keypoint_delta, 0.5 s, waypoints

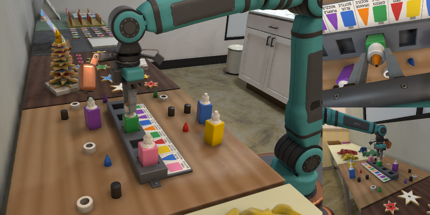R -84 343 706, 0 100 0, 43 0 -90, 32. Base. Camera 454, 1 44 90, 100 -2 0

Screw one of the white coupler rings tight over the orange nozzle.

R501501500549499483447499515 B500500500
